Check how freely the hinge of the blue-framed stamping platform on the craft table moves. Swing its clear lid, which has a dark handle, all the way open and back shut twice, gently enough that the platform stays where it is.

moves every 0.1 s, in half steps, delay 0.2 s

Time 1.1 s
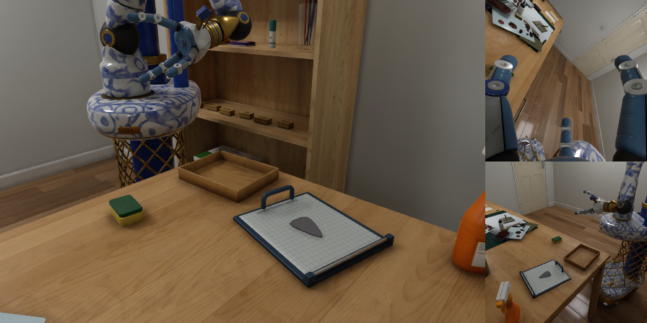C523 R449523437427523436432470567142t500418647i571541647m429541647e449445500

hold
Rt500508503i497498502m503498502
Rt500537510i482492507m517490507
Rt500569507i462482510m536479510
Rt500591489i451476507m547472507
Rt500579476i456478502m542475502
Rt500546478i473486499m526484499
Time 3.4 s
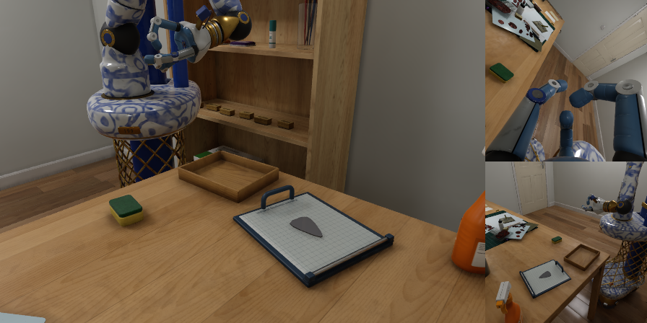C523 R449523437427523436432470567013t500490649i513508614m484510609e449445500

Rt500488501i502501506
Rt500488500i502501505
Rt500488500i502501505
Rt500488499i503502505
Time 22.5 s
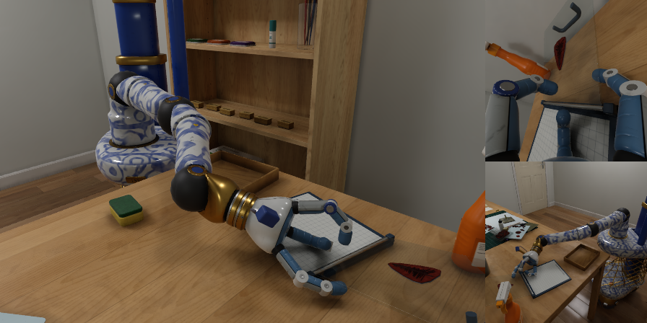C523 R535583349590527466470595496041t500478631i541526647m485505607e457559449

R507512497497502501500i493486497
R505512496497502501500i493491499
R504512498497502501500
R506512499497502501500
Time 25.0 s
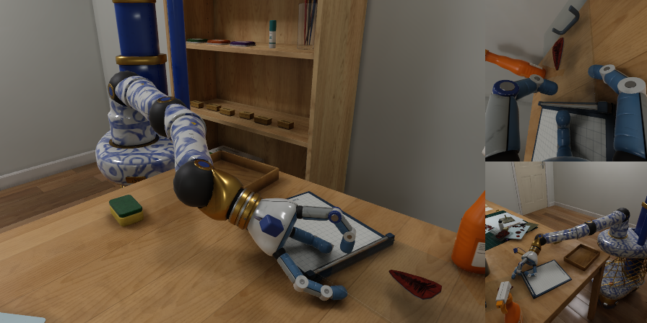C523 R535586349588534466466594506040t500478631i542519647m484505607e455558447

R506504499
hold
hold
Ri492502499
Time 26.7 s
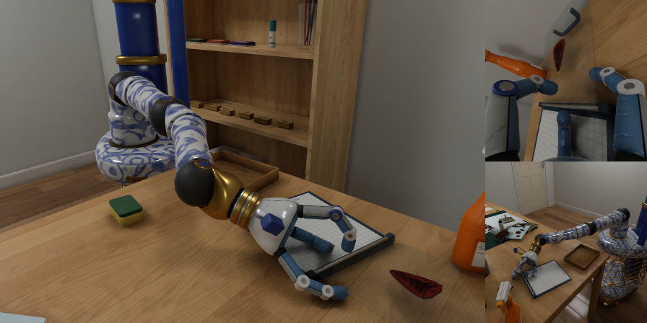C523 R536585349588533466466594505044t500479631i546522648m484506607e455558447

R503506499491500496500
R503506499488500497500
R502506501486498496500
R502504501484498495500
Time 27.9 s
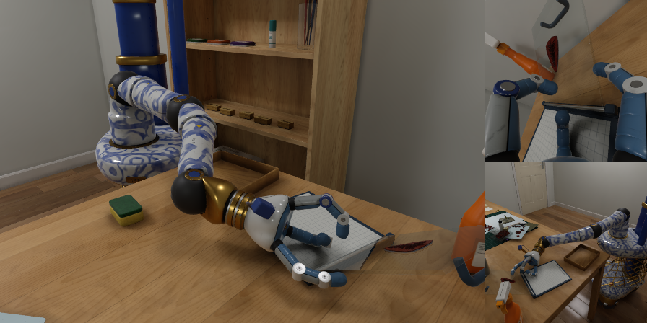C523 R535580351591515461476595481045t500478631i549522646m484504607e465559455

R502504508466512511500e541514544
R502506508466516516500
R500508507467518517500
R499508509470520514500
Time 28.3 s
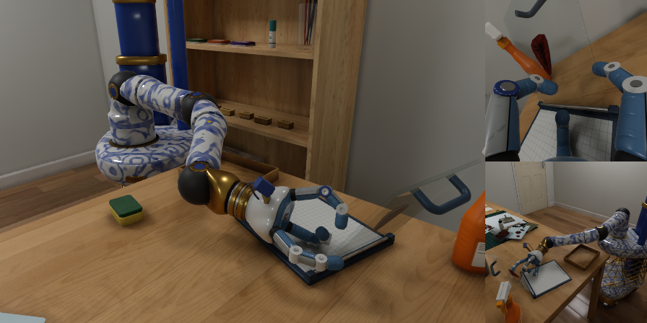C523 R534578353585515449463586465043t500478631i549519646m485503606e474558464

R497508508472518510500
R493504510468512505500
R488498511466506501500i500496499
R482492510468496501500i501496499
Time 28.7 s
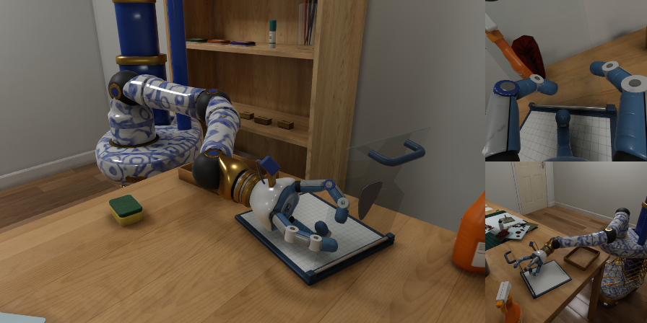C523 R534576354578512439454578457041t500479631i548517646m486504606e481560473

R478484507472486506500i502496499
R478482507476484508500i502498499
R486484507482488505500
R493490503
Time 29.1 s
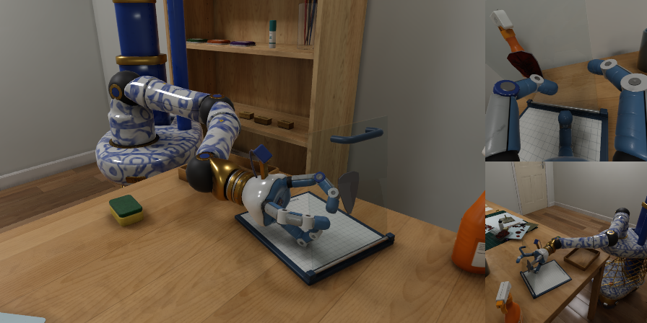C523 R530573357582505442455567441044t500479631i549512644m484509608e481563474

hold
hold
R500500500500500500500i502516502
hold
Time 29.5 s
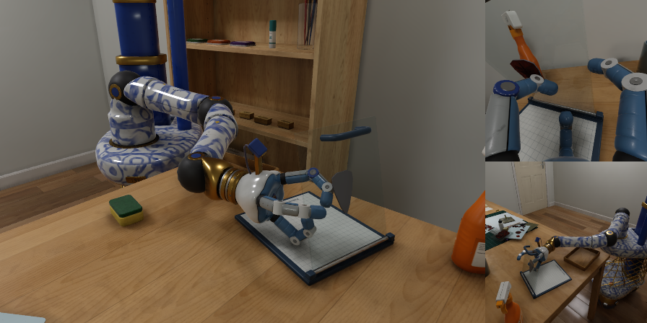C523 R529572357583503444456564437045t500479630i550512644m484509608e480564473

Ri502515502
hold
hold
hold
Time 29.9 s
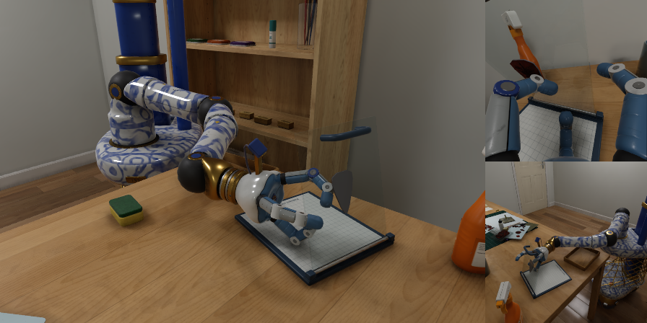C523 R529572357583503444456564437050t500479630i552529647m484509608e480564473

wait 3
Rt500496504i487493500
Rt500495504
Rt500494503
Rt500497500
Rt500499498
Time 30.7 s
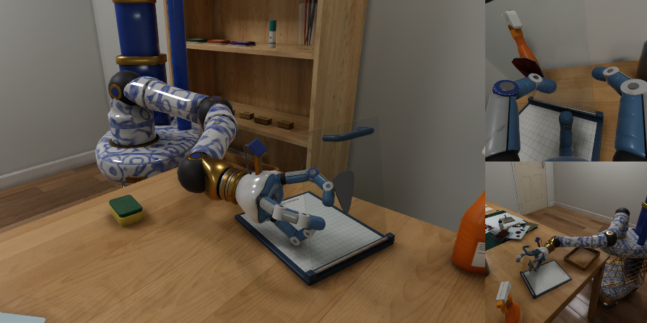C523 R529572357583503444456564437044t500475634i540523647m484509608e480564473

Rt500501497
Rt500503497
Rt500505496
Rt500507496
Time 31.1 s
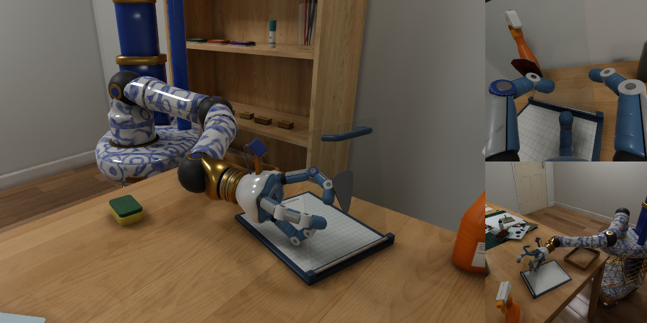C523 R530572357583503444456564437044t500475631i539523647m484509608e480564473

Rt500507496
Rt500505497
Rt500501500
R500498500t500496503
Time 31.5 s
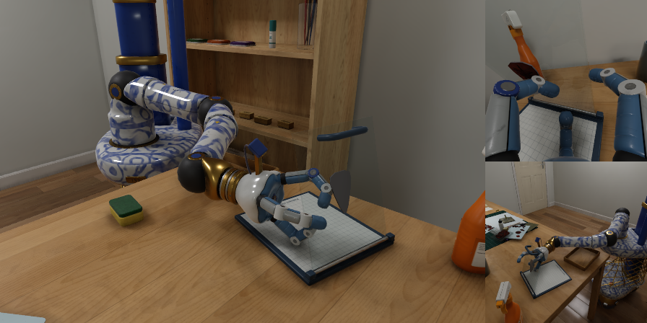C523 R529572357583503444456564437038t500482626i539523647m484509608e480564473

R496492502493498503500t500491506
R492484504486498507500t500486508
R484470506478506515500t500486507
R479460510474514518500t500490505
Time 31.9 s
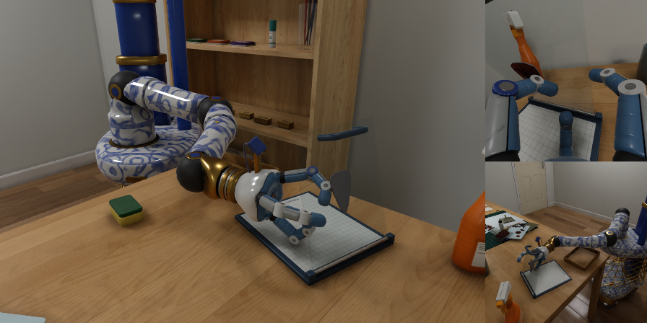C523 R529570358583502445454560434043t500475631i539523647m484509608e480564474

R477456509474516521500t500500502
R476456503475516524500t500512497
R476456501476516525500t500518495
R477456502479518529500
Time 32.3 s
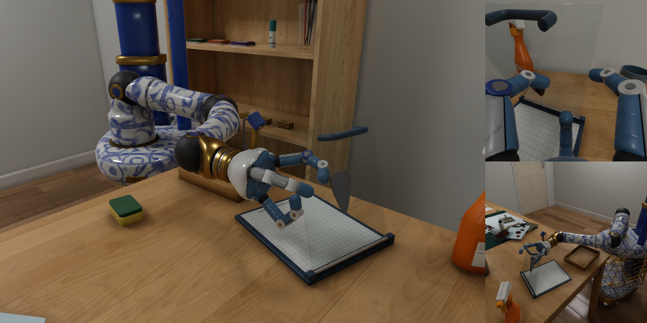C523 R524561359577504436440538430046t500470635i539523647m484509608e484564480

R477452502482518531500t500508497
R478452505485518531500
R483456508489518531500
R493462514491520532500
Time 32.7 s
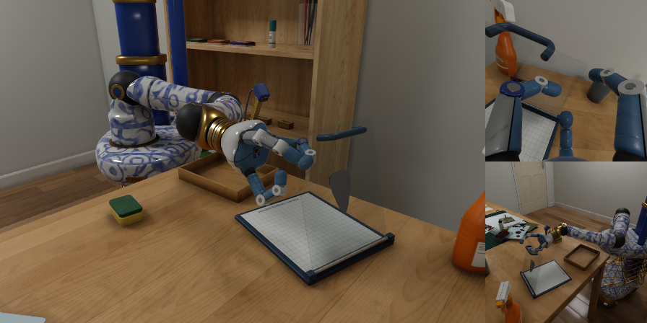C523 R518551359566510426425513435037t500485630i539523647m484509608e486562485

R516470527492522531500
R540480541492524531500
R557494552492524531500
R562508555492524526500
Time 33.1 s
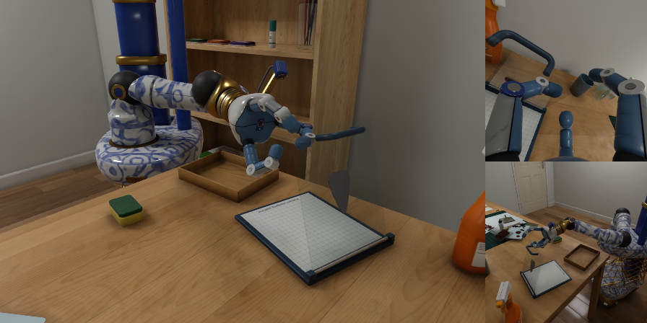C523 R521545364551518416416490447036t500485630i539523647m484510608e490559494

R555518551501522510500
R545522544513522492500
R533520534522520481500
R524518525527516477500
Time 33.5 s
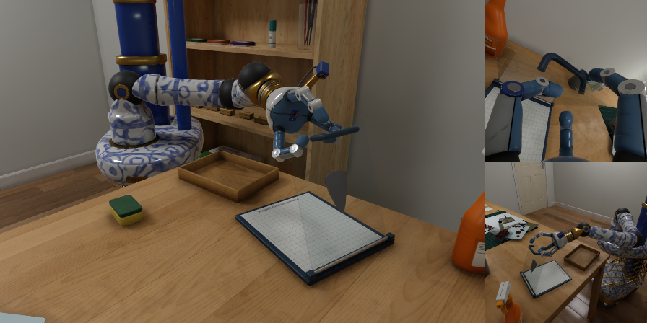C523 R531548375535523409409484461036t500485630i539523647m484510608e493555508

R515518517532510480500
R507518512534504484500
R500518512535494490500e493454481
R496516514533484493500e492456480
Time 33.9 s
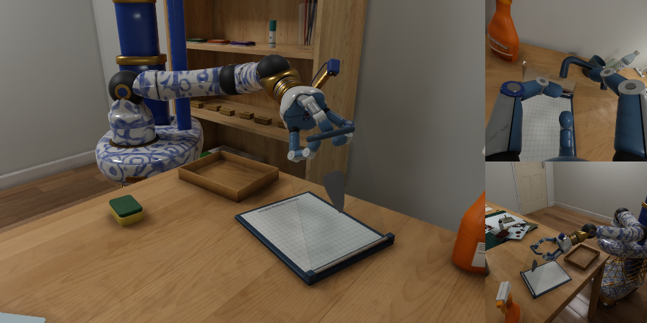C523 R535553379532538413406505468036t500485630i539523647m484510608e492545510

R490514522524472497500i501499500
R487514530514464497500
R482516531505462492500
R477518531500464488500
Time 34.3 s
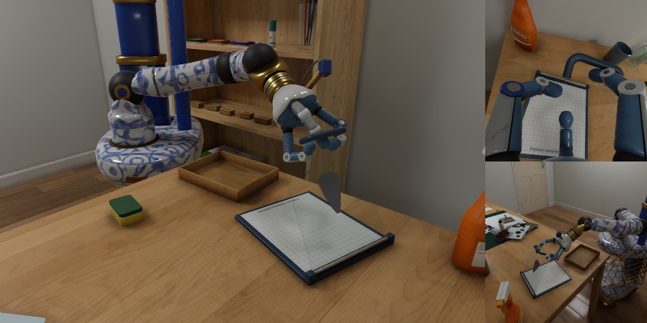C523 R533556384548550428413515453036t500485630i539522647m484510608e491536509

R476520530498466482500i501500500
R476522530498468477500i501501500
R476522530502470475500i501502500
R477522531506472473500e500516474
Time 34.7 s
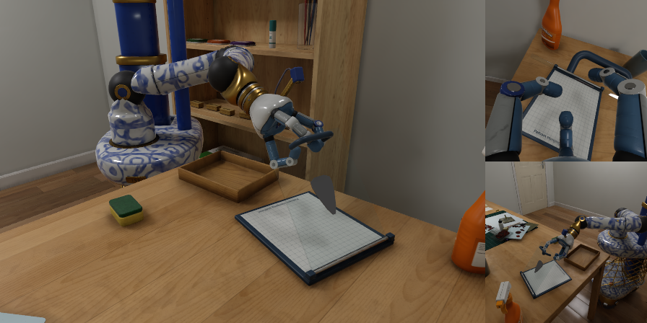C523 R529560391570542442430524433036t500485630i539522647m484510608e490534509

R481522533514480471500i500502500e504530479
R484522532520490473500
R490518529525500476500
R496516524530510479500i501499500
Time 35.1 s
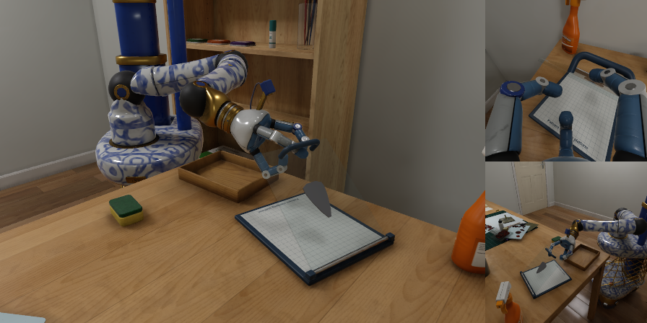C523 R525565399584531456446543428037t500485630i539524647m484510608e490538506

R501516520530516484500i501498500
R501516517528522487500i502497500
R503516514527526491500i502496500
R504516512528526494500
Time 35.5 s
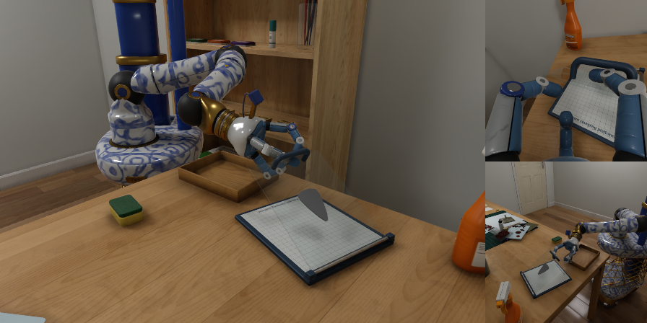C523 R525568403583529452446564446036t500485630i539522647m484510608e490533511

R503514509528526494500i501499500
R504514508527526496500i500502500e487460527
R506516506528528497500i499504500e483456522
R505516503528528497500i499505500e483460518
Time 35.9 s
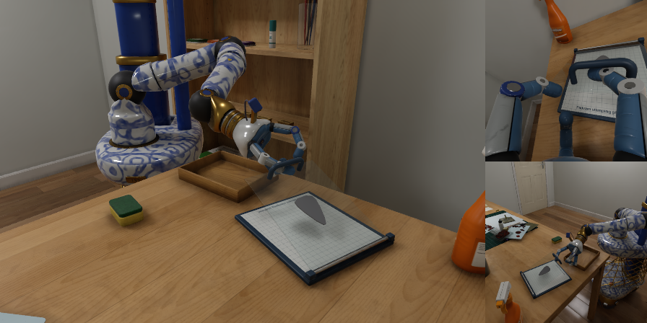C523 R526572405574536444442576471036t500485630i539521647m484510608e488526518

R506516502527526496500i499505500
R504516501527524496500i501502500
R503516499521520497500i503498501
R503516499517518497500i506493500
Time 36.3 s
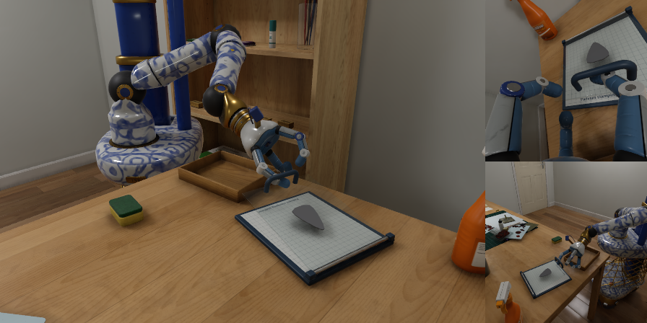C523 R527576405564546439442581500037t500485630i537527646m484510608e485519520

R503514499514514497500i507489500
R502512501510510499500i506488499
R500510500507508500500i503491499
R501508498506506499500i498498499
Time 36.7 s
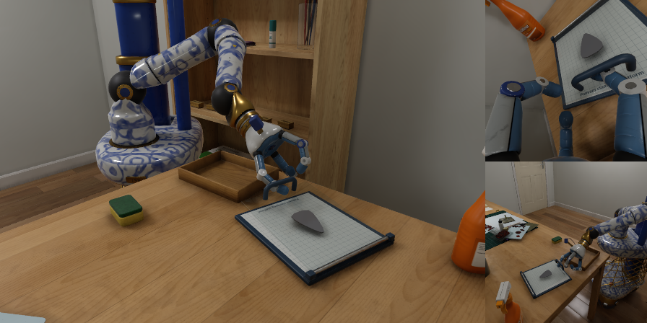C523 R527580405558551437445582515037t500485630i544516646m484510608e483516520

R499506497504504498500i493506500
R501506498504504498500i491510500
R501506498506504499500i492511500
R502506501506504499500i494511500
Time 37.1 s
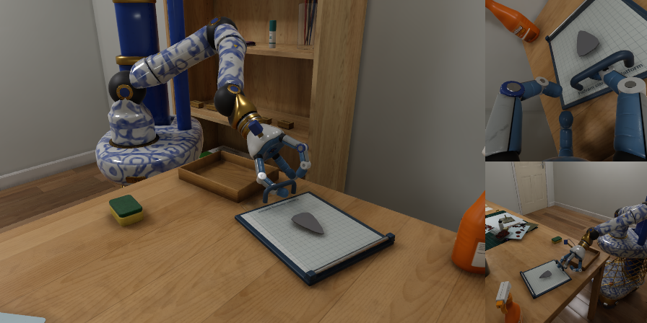C523 R527581405557552436446582520036t500485630i538522646m484510608e483515519

R500506500503504499500i499504500
R500508500503504499500i504498501
Ri509495501
Ri513493501
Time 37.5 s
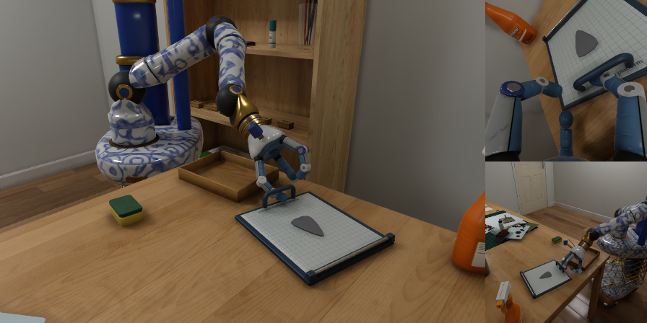C523 R527582405555554436448582524035t500485630i535525646m484510608e483515518

R500502500i513494500
Ri502499500
Ri495503499
Ri488507498
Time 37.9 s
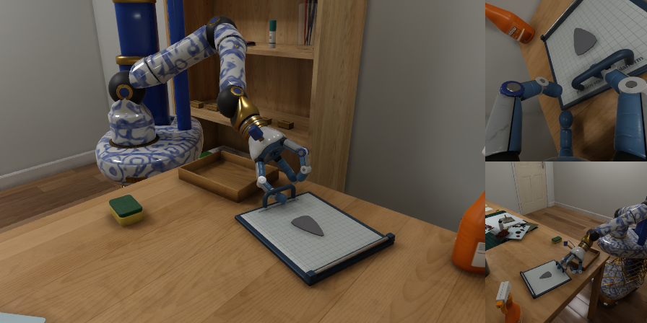C523 R527583405555554436448582524040t500485630i546519647m484510608e483515518

Ri487506498
Rt500495502i495502500
Rt500493504i499501501
Rt500493504i504500502
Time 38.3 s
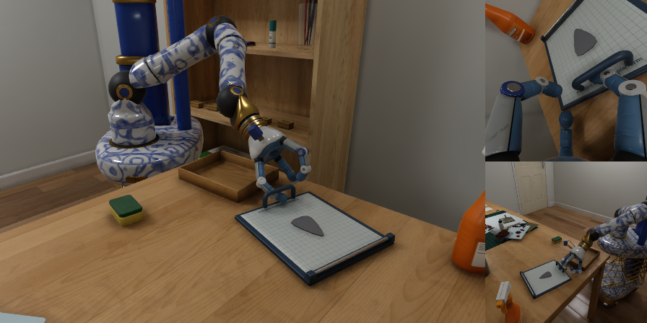C523 R527583405555554436448582524035t500484630i535523645m484510608e483515518

Rt500495503i507500502
Rt500497502i509500502
Ri509501501
Ri505502500
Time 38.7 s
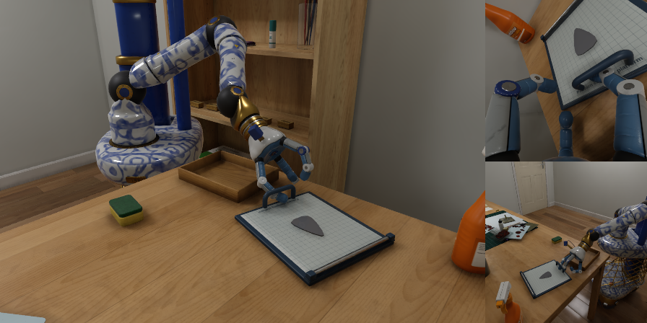C523 R527583405555554436448582524043t500477635i541522648m484510608e483515518

Ri498501499
Ri494500498
Ri490501498
Ri489501497
Ri493500499
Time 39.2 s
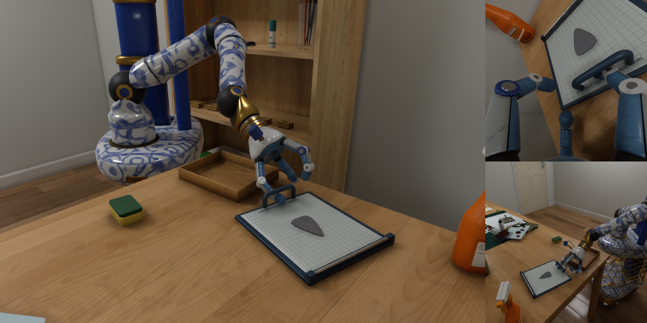C523 R527583405555554436448582524044t500476635i542522647m484510608e483515518

Ri497501500
R500496500497498501500i503501502
R500490500494494501500i506500503
R499480502491488503500i506500502
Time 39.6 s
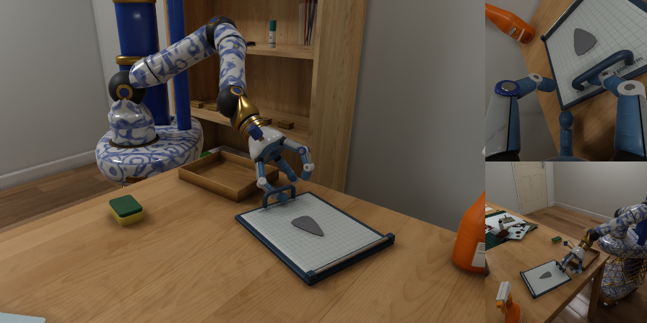C523 R527583405555554436448582524040t500476635i534522645m484510608e483515518

R498470503482480505500i503499500
R498468503477476506500i503498499
R497472501474474507500i503496498
R497476498472474506500i503496498
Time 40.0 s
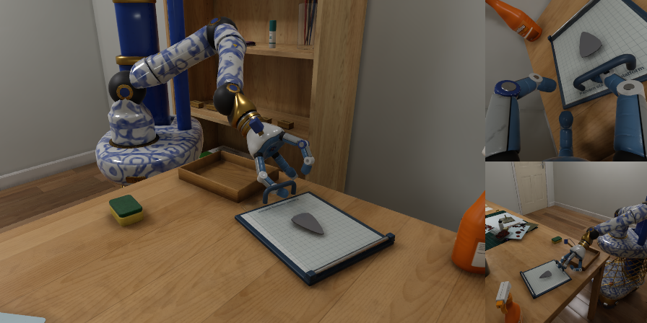C523 R527578405560549437443582510043t500476635i539524647m484510608e484517520

R495480497472474506500i502496498
R495482497472474506500i501498499
R494484494472474503500i500500501
R494484491472472503500i498502503
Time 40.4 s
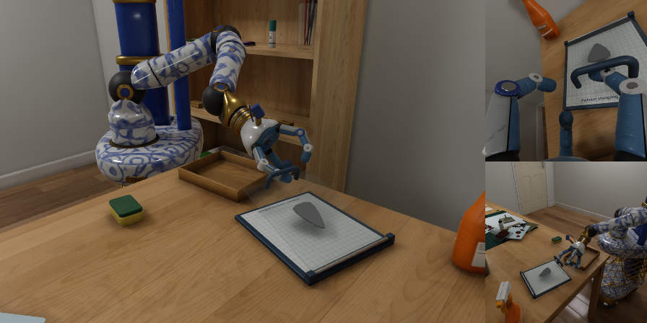C523 R527573405570541441440578482043t500476635i540520645m484510608e487523520

R495484489473472504500i496503503
R496484488474472507500i496504503
R497484486474472507500
R497484483473476509500i501500500
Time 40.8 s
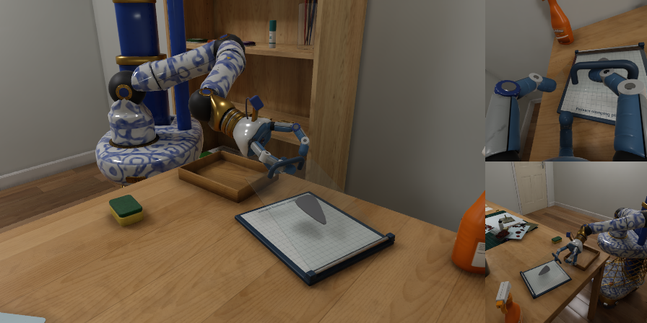C523 R526569404579532448443569455042t500476635i537524648m484510608e489529513

R497484479472480513500i505497498
R499482476472484517500i511496496
R500480471471488519500i512494496
R505480467476496522500i512495496
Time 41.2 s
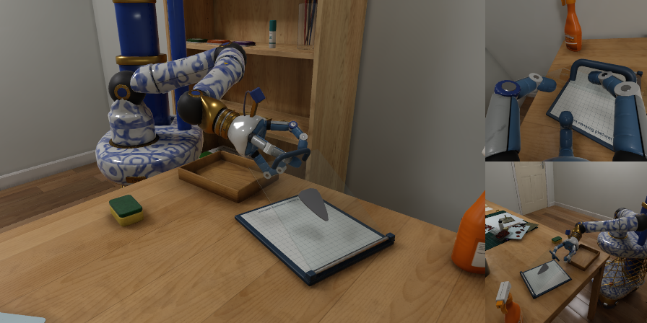C523 R525566400585530456447553434042t500476635i537523648m484510608e490534506

R511478464482512524500i506498498
R519476464488522526500i499503501
R519474467492526526500i490508504
R519476467498530525500i487508504
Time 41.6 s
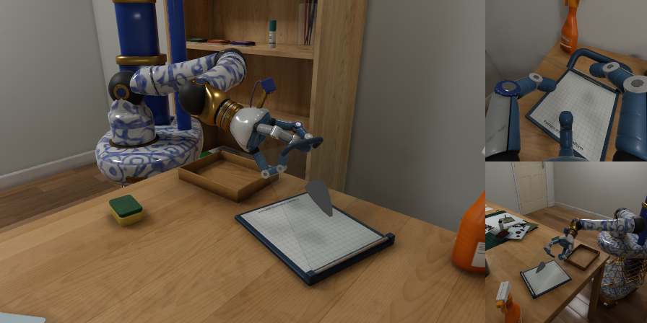C523 R527562393578537449438531428046t500476635i547518644m484510608e490536506

R521476468502532523500i486508503e501500506
R521478468502534518500i487505502e501504498
R519480467500538512500i494499501e502510497
R517482470494538506500i504492499
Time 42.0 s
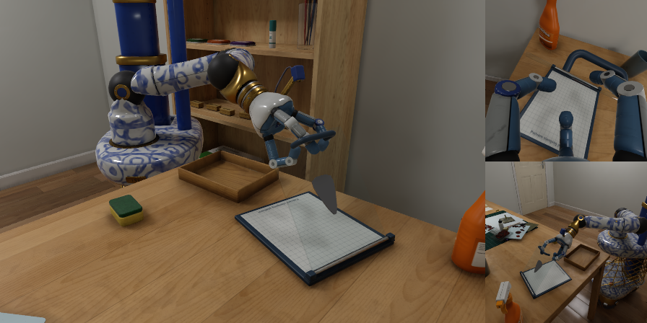C523 R531557385558549435420518442041t500476635i533528648m484510608e490536507

R513484473486536503500i514492497
R510484478479528503500t500500498i514492497
R505482484471518505500t500498498i513492496
R498482489465508510500t500496498i507498498
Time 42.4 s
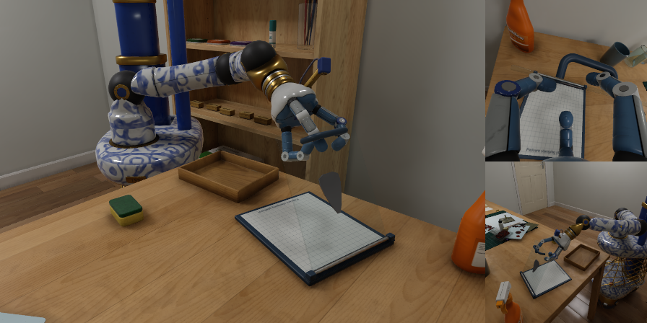C523 R533554379537547420407511464041t500476635i537521647m484510608e491542506

R492482490466498516500t500500499i502504500
R487482484469492518500t500503499i496507502
R483482479471486522500t500506497i494505502e500544493
R481484478477486521500t500507496
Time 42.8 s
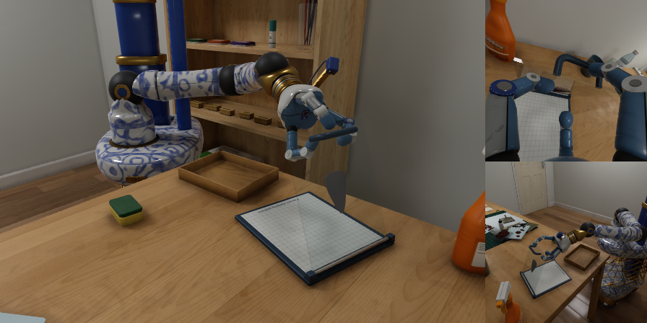C523 R533550376531530410406495466046t500474633i545519645m484510608e493550509

R481486478483486515500t500505496
R485488483490490508500t500502497
Rt500497498
Rt500494499
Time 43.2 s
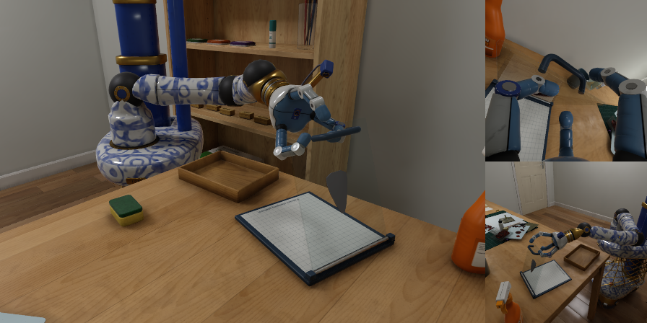C523 R529546371537521409412477459039t500482629i540523646m484510608e492557504

Rt500491501
Rt500491503
Rt500494504
Rt500500504
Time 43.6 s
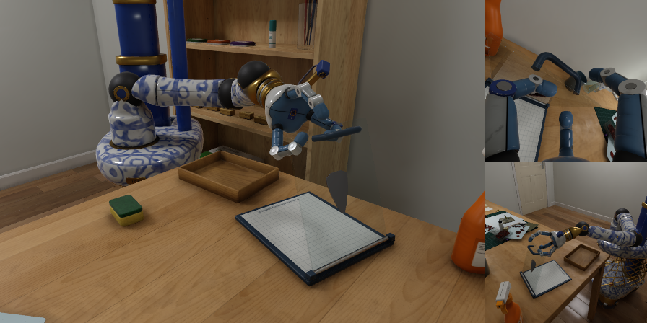C523 R529546371538520410412476458044t500475628i539522646m484510608e492557504

Rt500508502
Rt500514499
Rt500516496
Rt500513495
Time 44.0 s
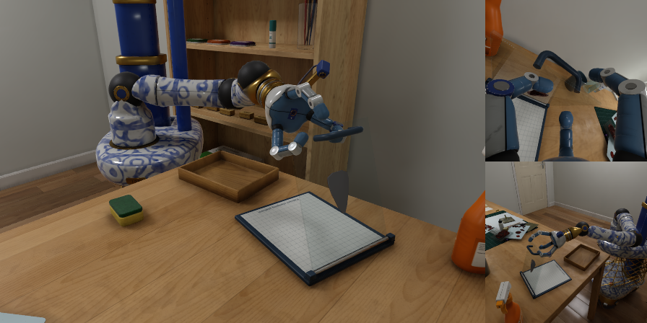C523 R529546371538520410412476458043t500476632i539522646m484510608e492557504

Rt500504496
Rt500492500
Rt500491500
Rt500490502
